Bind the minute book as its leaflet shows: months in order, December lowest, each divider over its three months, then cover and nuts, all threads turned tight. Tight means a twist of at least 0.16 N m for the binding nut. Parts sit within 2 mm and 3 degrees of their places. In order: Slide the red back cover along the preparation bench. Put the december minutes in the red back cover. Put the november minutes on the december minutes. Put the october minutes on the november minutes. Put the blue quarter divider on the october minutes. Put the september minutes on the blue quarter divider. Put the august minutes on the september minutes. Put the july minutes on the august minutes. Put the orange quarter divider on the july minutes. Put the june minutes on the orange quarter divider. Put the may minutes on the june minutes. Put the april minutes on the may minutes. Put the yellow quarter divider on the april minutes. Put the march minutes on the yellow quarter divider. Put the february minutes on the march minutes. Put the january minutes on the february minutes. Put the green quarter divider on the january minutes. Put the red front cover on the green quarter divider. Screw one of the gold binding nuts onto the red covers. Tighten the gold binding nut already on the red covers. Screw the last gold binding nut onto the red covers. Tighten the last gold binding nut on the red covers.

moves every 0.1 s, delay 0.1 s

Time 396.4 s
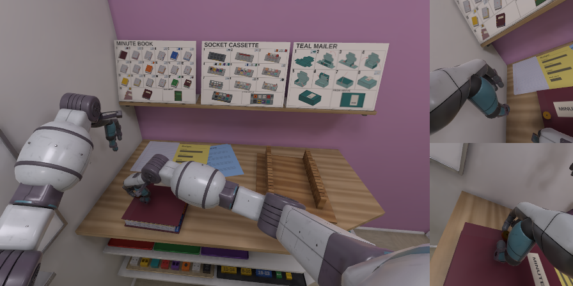C533 R414666395495600503412494547018t525533633i525588636m509554593e545618336 L389610420499600506526506403052t521478653i530406654m506406654e395599285 E474534

R517501518i500494499
R499500518
R479499517
R476499503i500501500e479494504
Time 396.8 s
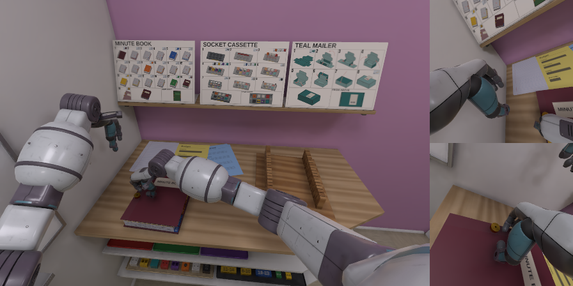C533 R413666402494600503412493547015t525533633i526583635m509554593e540615338 L389609420498600506525506403052t521478653i530406654m506406654e393599285 E474534

R485502486i500501500
R491501478
R490498477
R483499478
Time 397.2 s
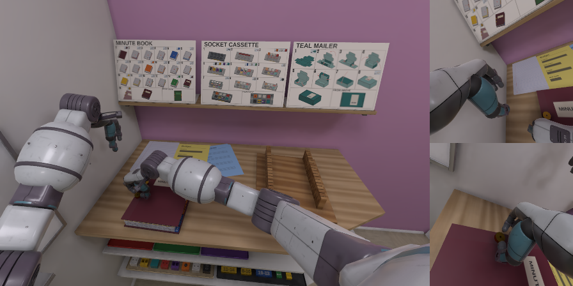C533 R407666394494600503412493547017t523531634i526584635m509554593e539616337 L389609420498600506525506403052t521478653i530406654m506406654e393599285 E474534

R481500481
R499501482t502502499
R521501485t500501500
R526501499
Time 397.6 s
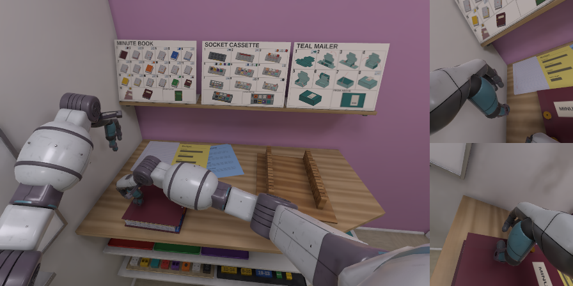C533 R411667387495600503412494547015t525533633i526584635m509554593e543619335 L389610419499600505526505403052t521478653i530406654m506406654e395599285 E474534

R516498514t499500500
R509499521
R511501523
R518502524i499497499
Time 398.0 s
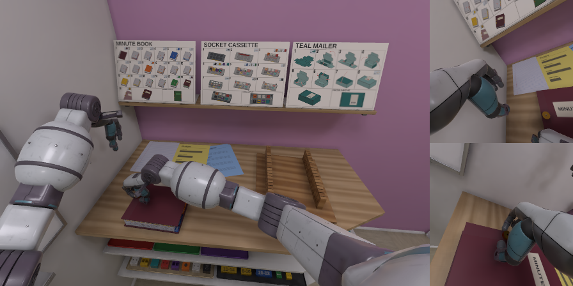C533 R414666394494600503412493547018t524533633i526588636m509554593e545617337 L389609420499600506526506403052t521478653i530406654m506406654e395599286 E474534

R518502519i500494498
R500501519i500494498
R479498517i500497499
R475498502i500500501
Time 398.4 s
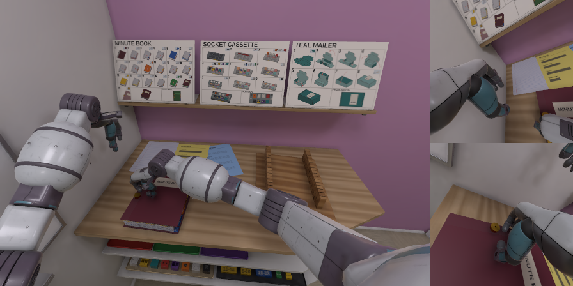C533 R411666402494600503412494547015t524533633i526582635m509554593e540615338 L389609420498600506525506403052t521478653i530406654m506406654e393599285 E474534

R485502486
R491502478i500501500e501505496
R489498478
R483498479t504500500
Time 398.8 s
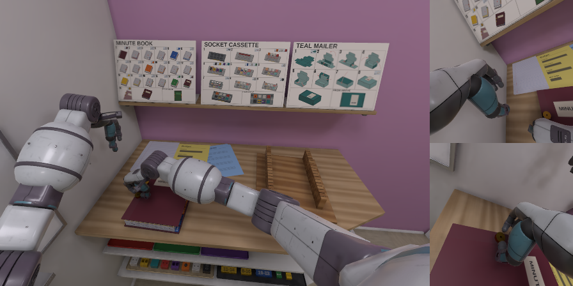C533 R407666394494600503412493547017t522531634i526583635m509554593e538616337 L389609420498600506525506403052t521478653i530406654m506406654e393599285 E474534

R481500480t504501499
R499501481
R521502485
R526501500t499500500
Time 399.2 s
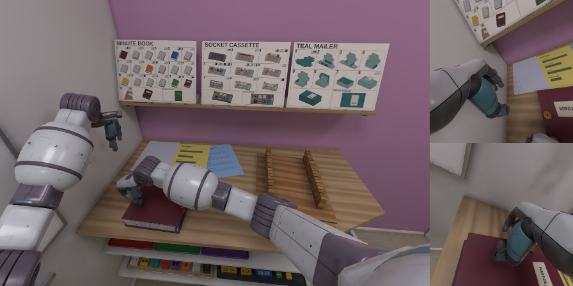C533 R410667387495600503412494547016t525532633i526583635m509554593e544619335 L389610420499600505526505403052t521478653i530406654m506406654e395599285 E474534

R516498515
R509499521
R511502522
R517502523
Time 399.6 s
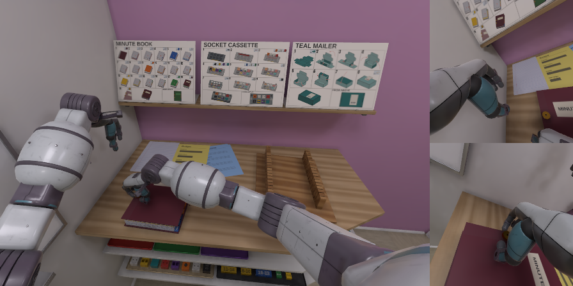C533 R415666395494600503412494547018t524532633i525588636m509554593e546617337 L389610420499600506526506403052t521478653i530406654m506406654e395599286 E474534

R517502520i500494499
R501501519
R480499517
R476499502i499500500
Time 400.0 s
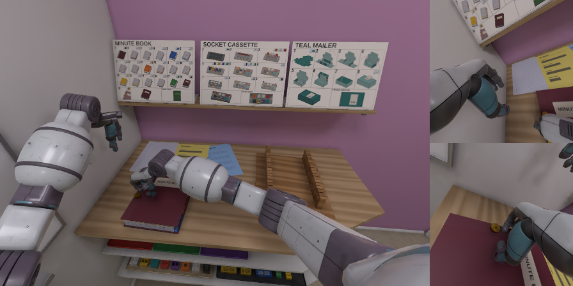C533 R412666401494600503412493547016t524532633i526583635m509554593e540615338 L389609420498600506525506403052t521478653i530406654m506406654e393599285 E474534

R485501486i500501500
R491501478e502505497
R489498478
R483499479t504501500
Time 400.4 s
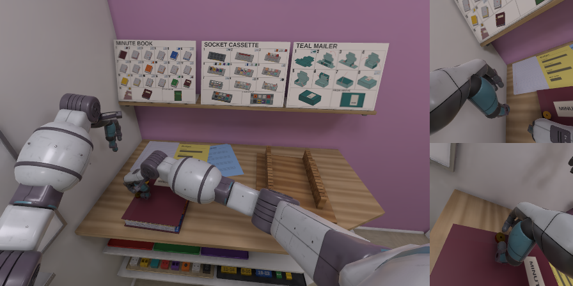C533 R408666395494600503412494547018t522531634i526583635m509554593e539616337 L389609419499600506525506403052t521478653i530406654m506406654e393599285 E474534

R482500481t504502499
R500500482t502503499
R521501485t500501499
R526501499t499500500
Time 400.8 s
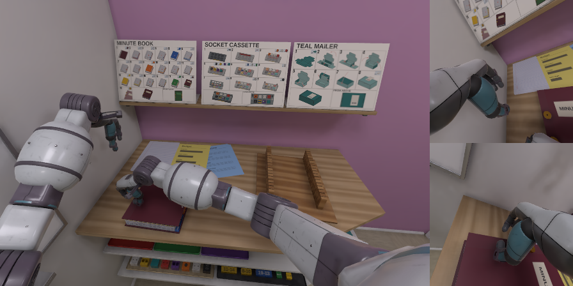C533 R410667387495600503412494547015t525533633i526583635m509554593e544619335 L389610419499600505526505403052t521478653i530406654m506406654e395599285 E474534

R516499515
R509500521
R511502522
R518502523
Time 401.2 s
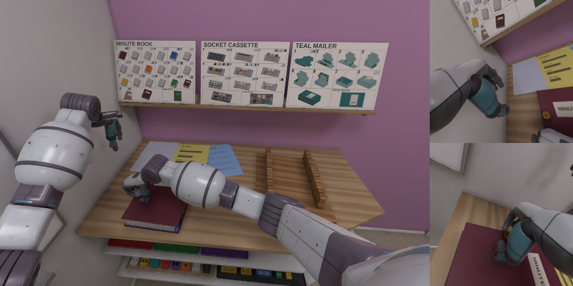C533 R414666394494600503412493547018t525533633i526588636m509554593e546617337 L389610420499600506526506403052t521478653i530406654m506406654e395599286 E474534

R518502520i500495499
R500501519i500494498
R479499517i500496499
R475498502i500499500
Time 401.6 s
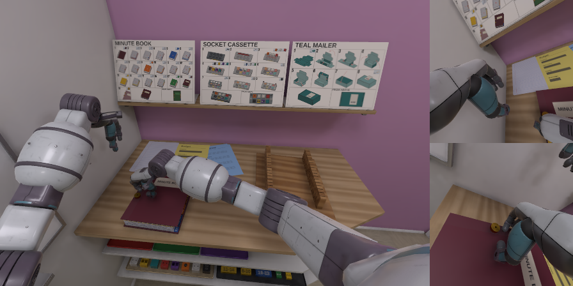C533 R412666401494600503412493547015t524533633i526583635m509554593e540615338 L389609420498600506525506403052t521478653i530406654m506406654e393599285 E474534

R485501486i500501501
R491501478
R490499478i500501500e498504497
R483499478
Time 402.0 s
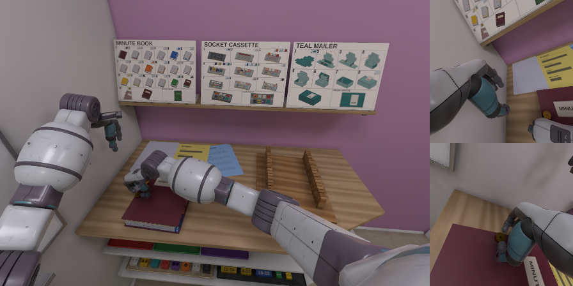C533 R408666395494600503412494547017t522531634i526583635m509554593e539616337 L389609419499600505525506403052t521478653i530406654m506406654e393599285 E474534

R481500483t503502499
R495500492t502502499
R515501502t500501500
R522500511
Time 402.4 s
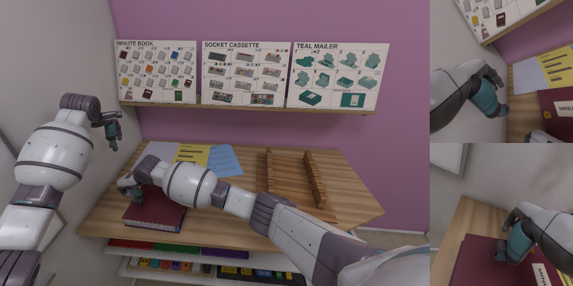C533 R409667392495600503412494547015t525533633i526584635m509554593e541617336 L389610419499600505526506403052t521478653i530406654m506406654e395599285 E474534

R515499512t499499500
R506500508
hold
hold
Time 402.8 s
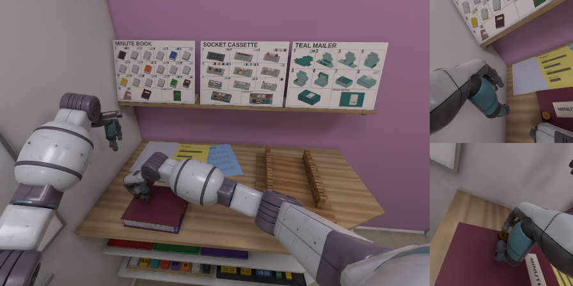C533 R411667394494600503412494547016t524533633i526584635m509554593e542617337 L389610419499600505525506403052t521478653i530406654m506406654e394599285 E474534

R499500500
R500499500
R500499495
R498500489
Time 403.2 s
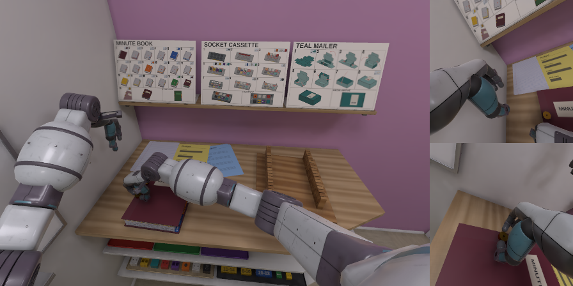C533 R411666394494600503412494547016t524532633i526584635m509554593e542617337 L389609420499600506525506403052t521478653i530406654m506406654e394599285 E474534

R499500482
R502500481
R505500495
R506500513
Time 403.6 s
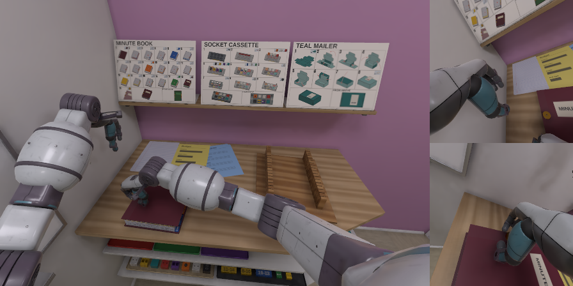C533 R411666388494600503412494547016t524532633i526584635m509554593e545619335 L389610420499600506525506403052t521478653i530406654m506406654e394599285 E474534

R509500522
R512501522
R518501521
R517502518i500495499
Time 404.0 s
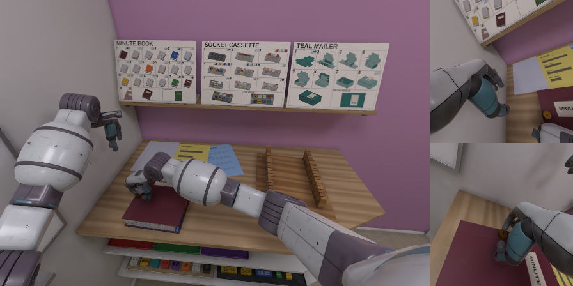C533 R417666397495600503412494547018t524532633i525587636m509554593e546616337 L389610419499600505526506403052t521478653i530406654m506406654e395599285 E474534

R499501519500500500500i500494499
R478499518i500498499
R475498503t500501500
R486501486i500501500e495501499
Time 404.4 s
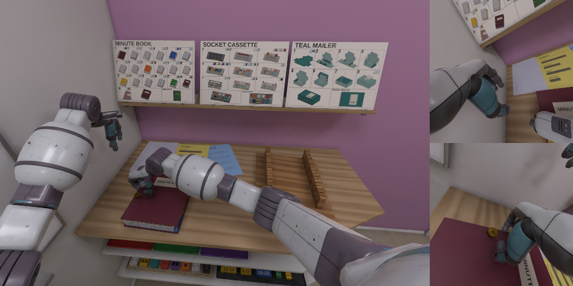C533 R410666401495600503412494547015t524533633i526583635m509554593e540614338 L389610420499600505526506403052t521478653i530406654m506406654e395599285 E474534

R492501477
R490499477
R483499478
R480500483t504502499
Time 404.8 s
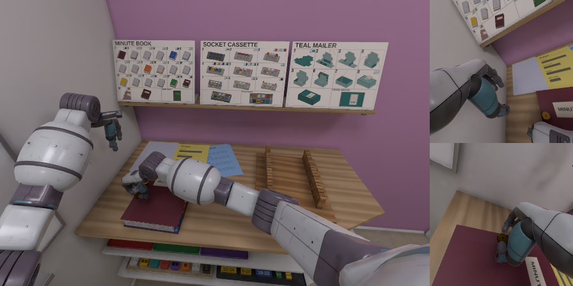C533 R405666392494600503412493547017t524532634i526583635m509554593e538616337 L389609420498600505525506403052t521478653i530406654m506406654e393599285 E474534

R495500493
R515501502
R522500511
R515499512t499500500
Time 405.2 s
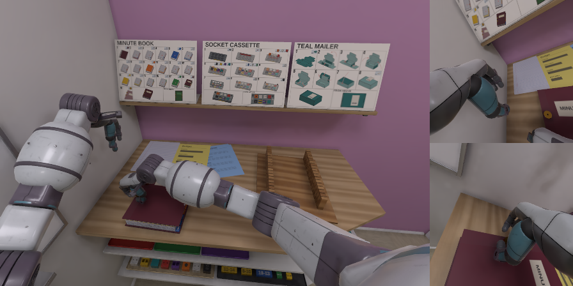C533 R410666393495600504412494547015t525533633i526583635m509554593e542617336 L389610419499600505526506403052t521478653i530406654m506406654e394599285 E474534

R506499508
hold
hold
hold
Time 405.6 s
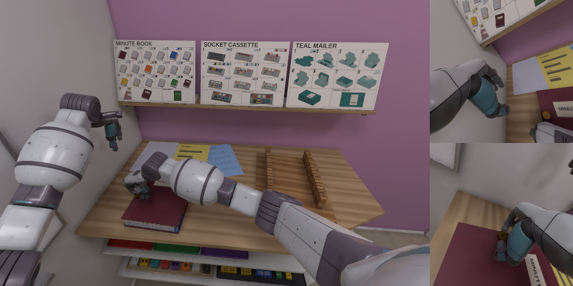C533 R411666395495600503412494547015t524533633i526583635m509554593e543616337 L389610419499600505526506403052t521478653i530406654m506406654e395599285 E474534

R500501500t500501500i500499500
R501502500t500505500i500495500
hold
Ri500500501
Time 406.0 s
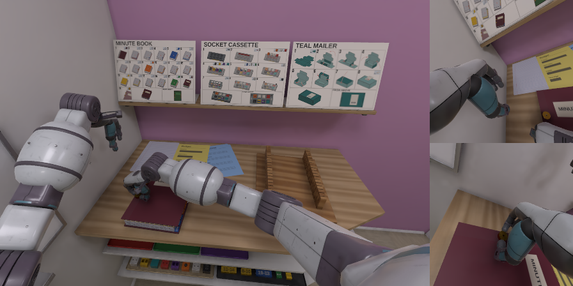C533 R411667395495600503412494547011t524536633i526581635m509554593e542617337 L389609419499600505525506403052t521478653i530406654m506406654e394599285 E474534

Rt500501499i500497499
R500501500t501508496i502490495m500500497
Rt502515492i503483491m500499496
R500500500500501500500t502517492i503482491
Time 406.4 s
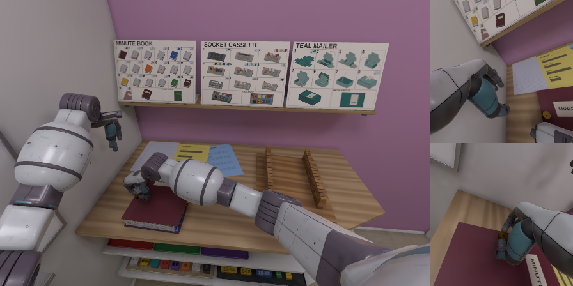C533 R411667395495600503412494547009t524537632i526580634m509554590e542617337 L389610419499600505525506403052t521478653i530406654m506406654e394599285 E474534

R500499500500507500500t502517493i503482492m500500496
R500499500500513500500m500500496
R500499500500516500500m500500496
R500499500500517500500m500500496
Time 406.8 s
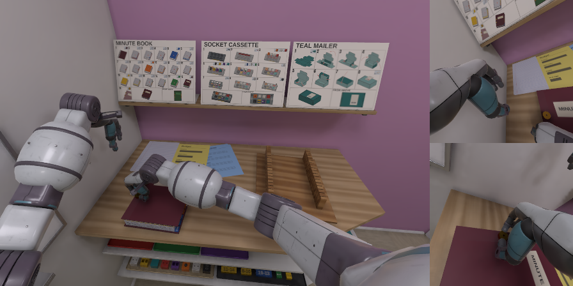C533 R411667395495600504420494560008t523538632i526579634m509554585e541619335 L389609419499600506525506403052t521478653i530406654m506406654e394599285 E474534

R500499499500517500500e494507492
R500500499500517500500m500500496
R500500499501516500500
R501500499501515500500t503517492m500501497
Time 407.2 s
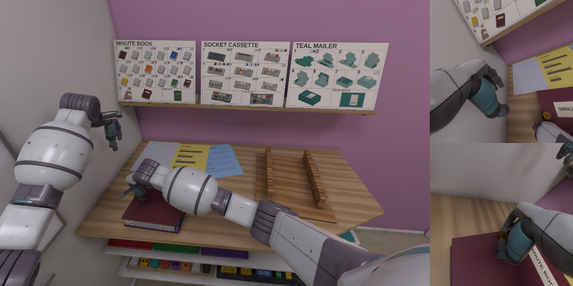C533 R411667395496600505439493579007t523538632i526578635m509554581e538623331 L389610420499600505525506403052t521478653i530406654m506406654e394599285 E474534

R500500500500510500500
hold
R501500500500501499500m500501499
hold
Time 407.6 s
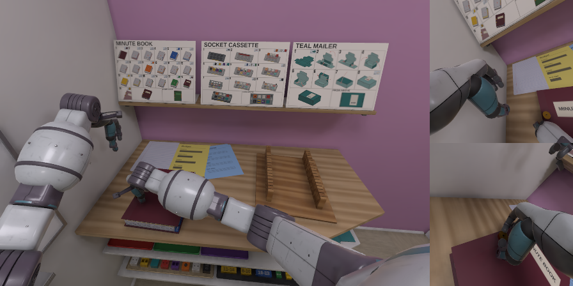C533 R411667395496600505444494583008t523539632i526578635m509555579e536624330 L389610420499600505525506403052t521478653i530406654m506406654e394599285 E474534

hold
R501500500500507500500
R501499500500514500500
R501499500500517499500
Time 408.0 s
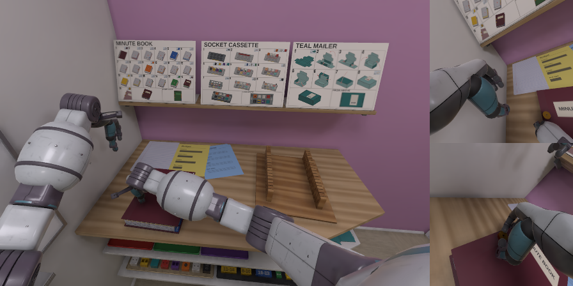C533 R411667395497600505452494588008t523538632i526578635m509556579e534626328 L389610420499600505525506403052t521478653i530406654m506406654e394599285 E474534

R501500500500518499500
R501500500500518500500e484503494
R501500499500516500500
R501499499500510499500
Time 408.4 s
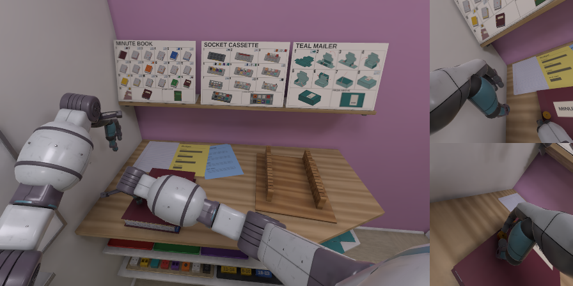C533 R412667395498600506477494597008t522539632i526578635m509556579e528627325 L389610420499600505525506403052t521478653i530406654m506406654e394599285 E474534

R500499500t505516493
hold
R500499500500501500500
hold
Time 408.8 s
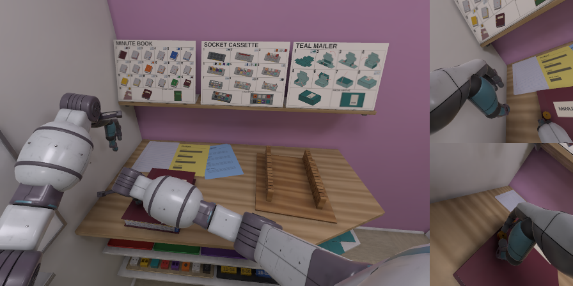C533 R412667395499600506478494597008t522539632i526578634m509556579e526627325 L389610420499600505525506403052t521478653i530406654m506406654e394599285 E474534

R500499500500502500500
R500499499500507500500
R500499499500513501500t507517493
R500499499500516501500
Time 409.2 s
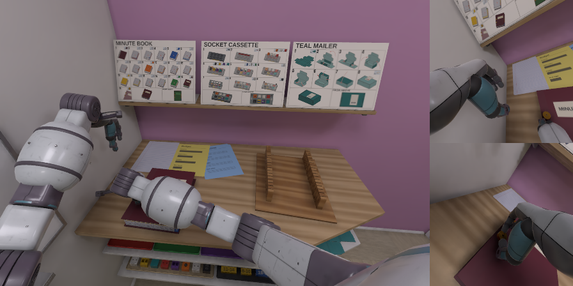C533 R412667394499600506487494599008t521538632i526578634m509556579e524628323 L389610420499600505525506403052t521478653i530406654m506406654e394599285 E474534

R500499499500516500500
R500499499500516499500
R500499499500516500500
R500499499500511500500
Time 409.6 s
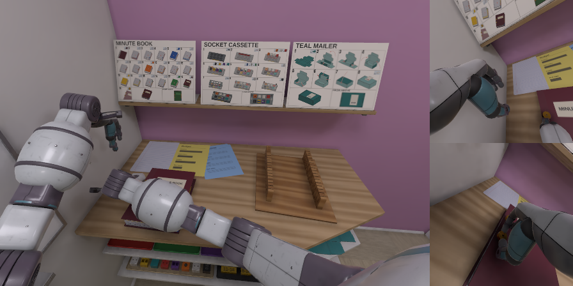C533 R412667394500600506509494599008t522538632i526578634m509556579e516628321 L389610420499600505525506403052t521478653i530406654m506406654e394599285 E474534

hold
hold
hold
R499501500
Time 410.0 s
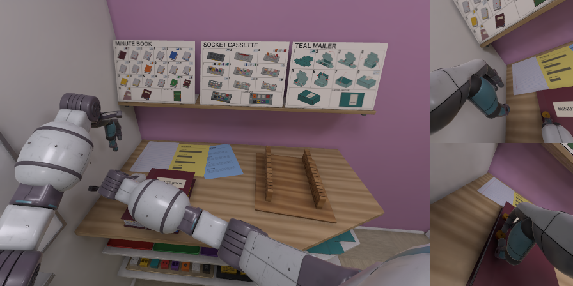C533 R412667394500600506513494599007t524539632i526577634m509556579e515629320 L389609420499600506525506403052t521478653i530406654m506406654e394599285 E474534

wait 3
Rt503514494i502488494
Rt501506498i501495498
Rt500499500i500499500
Ri500501500
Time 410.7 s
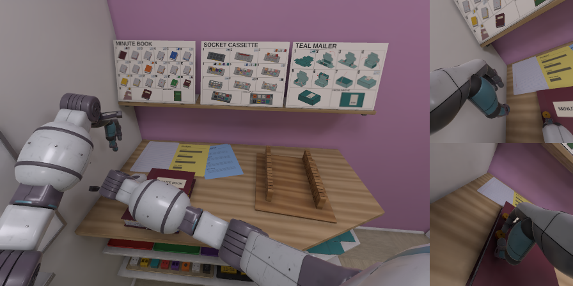C533 R413667394500600506513494599008t525539632i526577634m509556579e516629320 L389610420499600505525506403052t521478653i530406654m506406654e394599285 E474534

Rt500499500
hold
Rt501498500i500501499
Rt501496500i500503499
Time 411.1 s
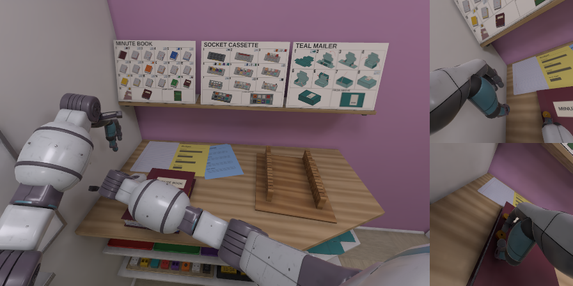C533 R413667394500600506513494599011t525536633i526580634m509556579e515629320 L389610420499600505525506403052t521478653i530406654m506406654e394599285 E474534

R499500500t501496500
Ri500503500
Rt499500500m500499503
Ri499501501m500499507
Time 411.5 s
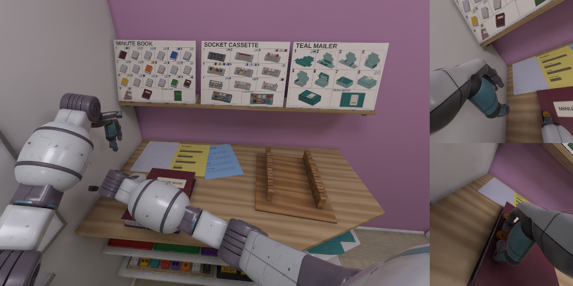C533 R413667394500600506513494599016t525533633i526583634m509555579e515629320 L389610420499600505525506403052t521478653i530406654m506406654e394599285 E474534

Rm500500507
R498500500500493500500t500500501m500500508
R496499500500485500500i500500501m500500507
R497499501500478500500m500500506
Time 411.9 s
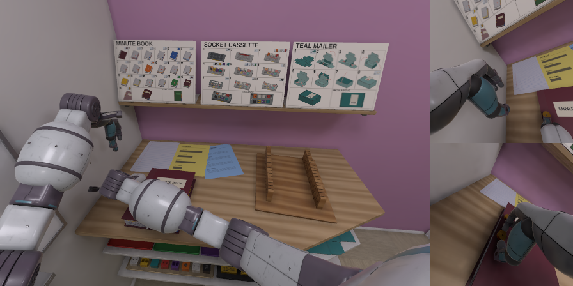C533 R412667394500600506499494600015t524533633i526583635m509554590e518629321 L389610420499600505525506403052t521478653i530406654m506406654e394599285 E474534

R499499501500474500500
R501500501500472500500e532496513
R500499501500472501500
R500499501500472501500
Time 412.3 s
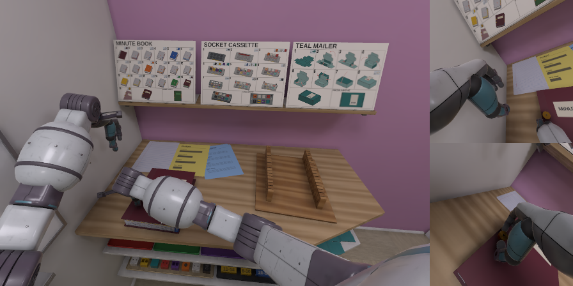C533 R411667394499600506465494594016t524533633i526583635m509555592e529627326 L389610420499600506525506403052t521478653i530406654m506406654e394599285 E474534

R500500500499472501500
R500500501499472501500
R500499502499472501500
R500499501499474501500e517484516
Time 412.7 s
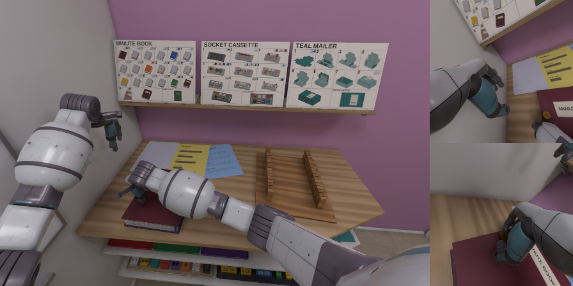C533 R411667395497600505431495572016t524533633i526583635m509555592e538623331 L389610420499600506525506403052t521478653i530406654m506406654e394599285 E474534

R500499501499477502500
R500499501499485502500
hold
hold
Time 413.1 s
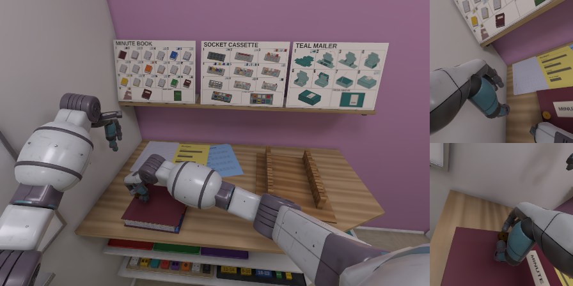C533 R411667395495600503417494555016t524533633i526583635m509555592e541619335 L389610420499600505525506403052t521478653i530406654m506406654e394599285 E474534

hold
R500500501500500500500
hold
R500500500
hold
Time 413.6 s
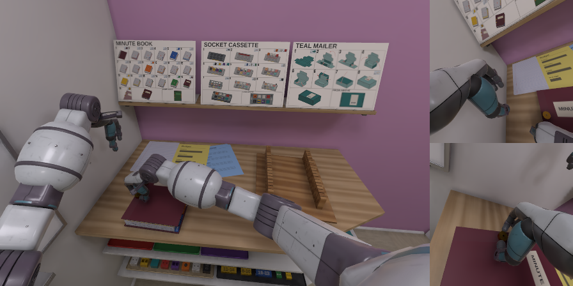C533 R411667395495600503417494555016t524533633i526583635m509555592e541619335 L389610420499600505525506403052t521478653i530406654m506406654e394599285 E474534

hold
hold
hold
R501500500
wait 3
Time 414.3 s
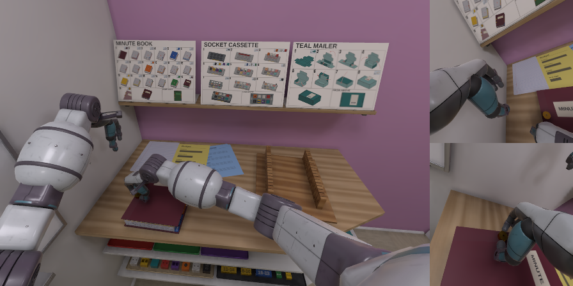C533 R411667395495600503417494555015t524533633i526583635m509555592e541619335 L389610420499600505525506403052t521478653i530406654m506406654e394599285 E474534

R500501500t500503500i500497500
Rt500505500i501495500
R500501501i501495500
Ri500500499
Rt500500499i500497499
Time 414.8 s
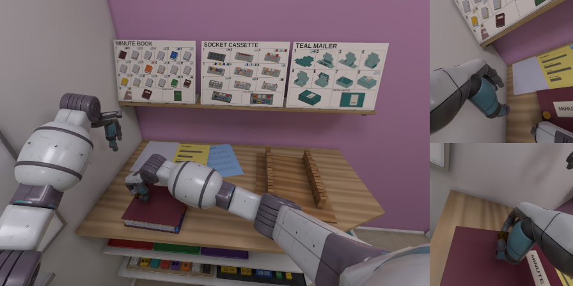C533 R411667395495600503417494555010t524537633i526581635m509555592e541619335 L389610420499600505525506403052t521478653i530406654m506406654e394599285 E474534

Rt501508496i502490495m500499497
R500500500t501515493i503483492m500499496
R500500500500501500500t502517492i504481491
R500499499500507500500t501517492m500500496
R501499499500513500500i503482492m500500496
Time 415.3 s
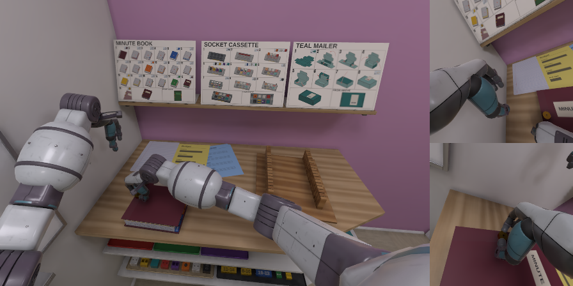C533 R411667395495600503419494559007t525538632i528578635m509554588e541619334 L389610420499600505525506403052t521478653i530406654m506406654e394599285 E474534

R501499499500516500500t502517492m500500496
R500499499501517500500m500500496
R501499499501517500500
R501499500500517500500i502482491m500500496
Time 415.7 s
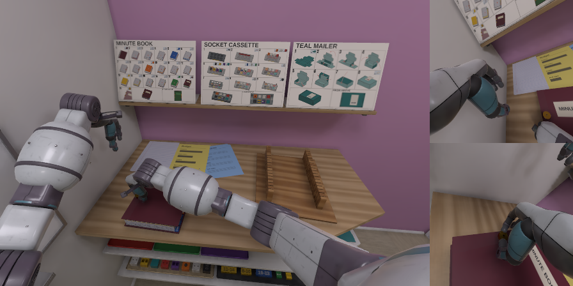C533 R411667395496600504435494576007t521539632i527578635m509554583e538624331 L389610420499600505525506403052t521478653i530406654m506406654e394599285 E474534

R501499500500513499500
R502499500501509499500
R502499500501507500500t509518492m500501498
R502499499500507500500e497501499
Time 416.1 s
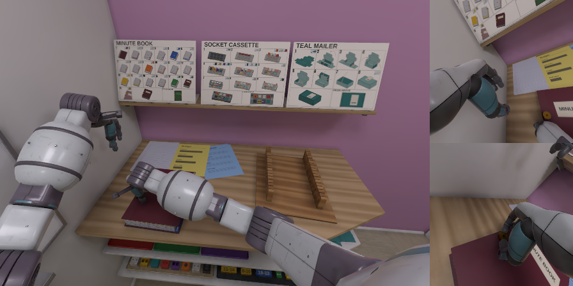C533 R412667395497600505447494584007t521538632i526577635m509554580e535625328 L389610420499600505525506403052t521478653i530406654m506406654e394599285 E474534

R499499497500507500500
R496499496500507500500
R495499496500510500500
R495499496500513500500
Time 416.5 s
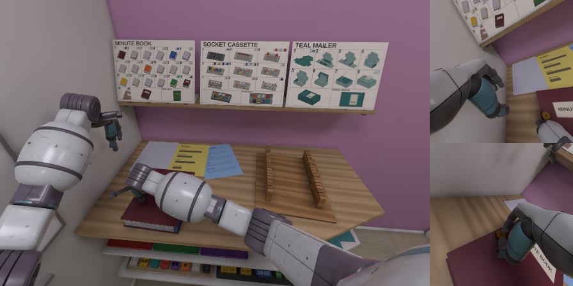C533 R412667395497600505457494590005t523540631i527576634m509555579e533626327 L389610419499600505525506403052t521478653i530406654m506406654e394599285 E474534

R495499496500509500500
R495499496500504499500
hold
hold
